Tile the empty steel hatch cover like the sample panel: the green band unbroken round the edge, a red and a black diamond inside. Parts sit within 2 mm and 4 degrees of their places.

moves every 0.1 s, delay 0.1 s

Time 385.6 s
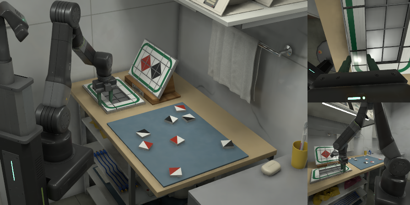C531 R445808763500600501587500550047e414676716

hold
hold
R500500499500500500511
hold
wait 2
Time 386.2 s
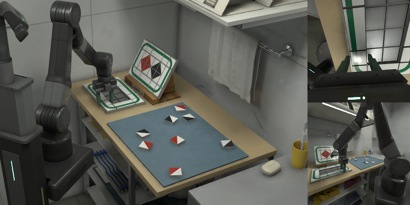C531 R446808763499600501587500550058e414676716

R499495499
R500488499
R505482494500503499500
R514481486500507499500
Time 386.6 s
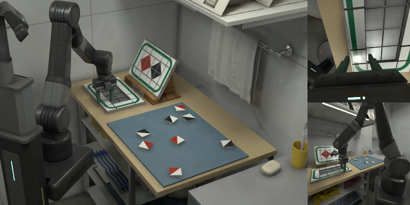C531 R446805763500600500587500550058e413675714

R524483476500511500500
R533486469500514500500
R537490464500516500500
R538492463500517500500
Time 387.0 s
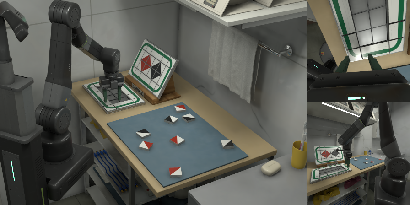C531 R457798752500600501594500534058e415672705

R539494462500517500500
R539495462499517500500
R539496462499517499500
R539497463499517499500
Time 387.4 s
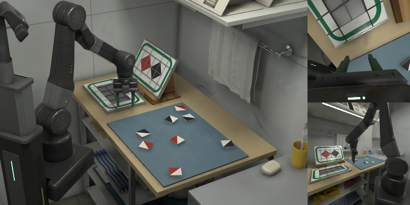C531 R474796737499600501600501509058e421671699

R539498463499517500500
R538499463499517500500
R539499463500517499500
R539500462500517499500
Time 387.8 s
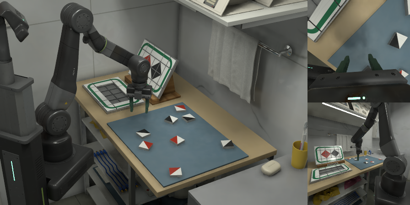C531 R493795720500600501598501481058e431673694

R539501462499518499500
R538501463499518500500
R539502463499517500500
R539503463499517499500
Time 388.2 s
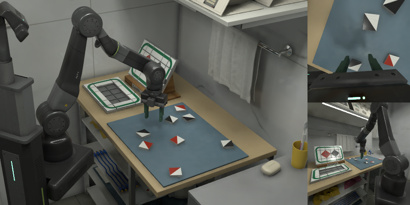C531 R508795706499600501591501459058e439675692

R538505464499516499500
R536506465500516499500
R532507468500515500500
R526508474499512500500
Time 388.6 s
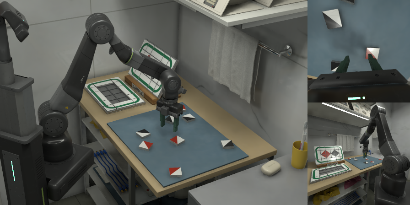C531 R525798691500600501579501438058e451680688

R518510482499508499500
R511510489500505499500
R505509494500503499500
R501510498
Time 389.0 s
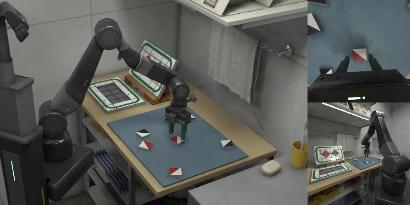C531 R533803684500600500571500430058e461685685

R499509500
R499508500
R499506500
R499504500
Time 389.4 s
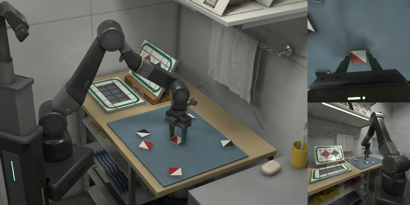C531 R533806684500600500571500429058e462686686

R499502500
hold
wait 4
R499499501
hold
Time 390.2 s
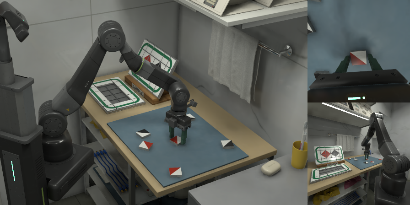C531 R533807684500600500571500429058e463687686

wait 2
R499499500500500500460
R499499500500500500460
R499499500500500500460
R499499500500500500460
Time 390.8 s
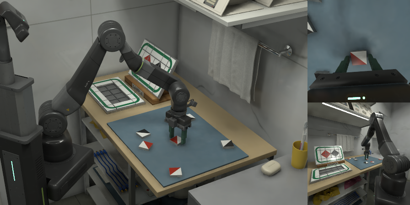C531 R532807684500600500571500429048e463687686

R499499500500500500490
R499499500500500500490
R499495499500500500490
R499488499
R495482506
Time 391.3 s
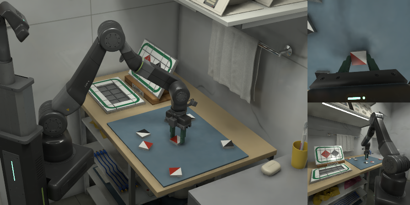C531 R532806684500600500571500429047e462687686

R489481516500501500500
R481484527500502500500
R475488537500503500500
R472491543500503500500
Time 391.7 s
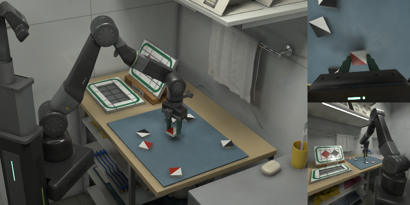C531 R525798694500600500569500428047e453681689

R471493544500502500500
R471495543501503500500
R471496544501503500500
R470496544501503501500
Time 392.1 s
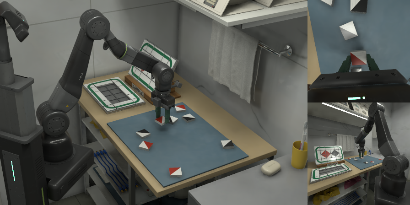C531 R513796713501600500566499425047e444678696

R471497544500503500500
R471498544500503500500
R471498544501503500500
R470498543501503500500
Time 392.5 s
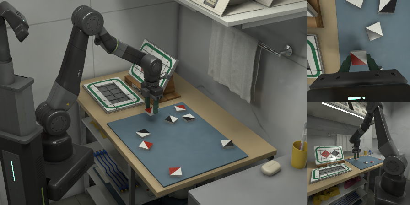C531 R500796732501600500562499422047e436676702

R470499543
R471499544500502501500
R471500544501503501500
R471500544501504500500
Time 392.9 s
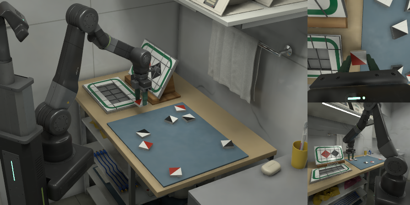C531 R487796750500600499559499419047e431677709

R471500544501503500500
R471501544500503500500
R471503543500503500500
R471503543501503500500
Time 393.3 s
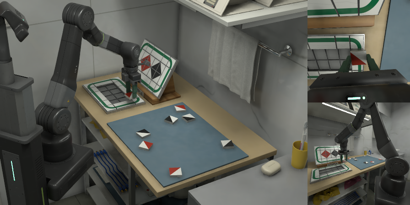C531 R476796767501600499556499417047e427678715

R471503543501503501500
R472504542
R473505541501502500500
R475506537501503500500
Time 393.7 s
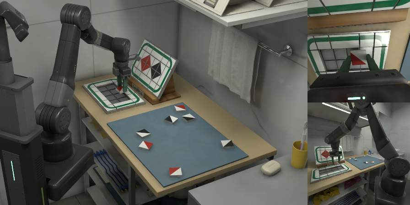C531 R462799787500600500552500415047e421683727

R479507530
R486508522500501500500
R491508513500501500500
R495506507
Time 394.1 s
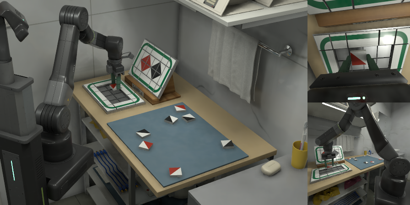C531 R456802798501600499550499413047e419687734

R498503502
hold
hold
hold
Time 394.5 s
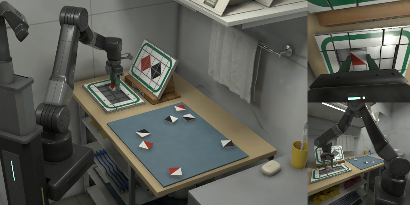C531 R455803798500600500550500413047e419688735

hold
hold
R500499498
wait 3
R501502500
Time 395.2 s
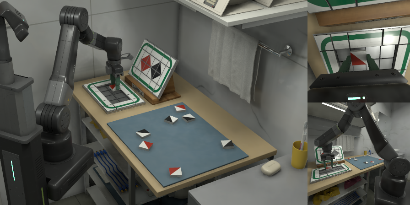C531 R455803798500600500550500413047e419687735

R501504500
R501506500
R500506499
R500506499
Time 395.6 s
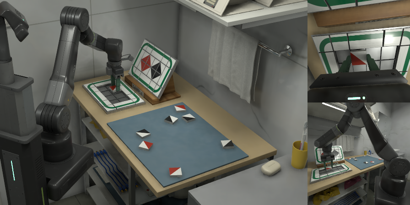C531 R456806798500600500550499413047e420689736

R500505499
R500504499
R499502499
hold
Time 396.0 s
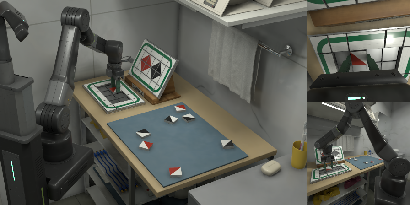C531 R456808798500600500550500413047e420689737

hold
R500499499500500500511
hold
hold
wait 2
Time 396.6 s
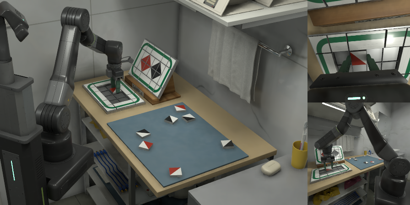C531 R456808798500600500550500413055e420689737

hold
R500498500
R500492500
R500485497
R503480487500501500500
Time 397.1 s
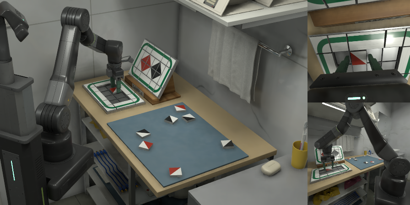C531 R456807798500600500550500413058e420689736

R508480476500503500500
R514482465500504500500
R519486457500505500500
R523490455500506500500
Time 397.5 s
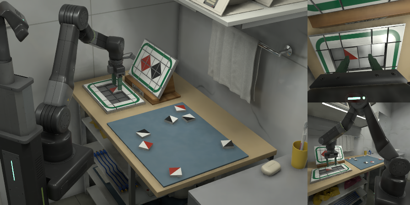C531 R460798787500600500546500411058e421681724

R527493457500506500500
R532495461500506500500
R537496464500506500500
R542497469499505500500
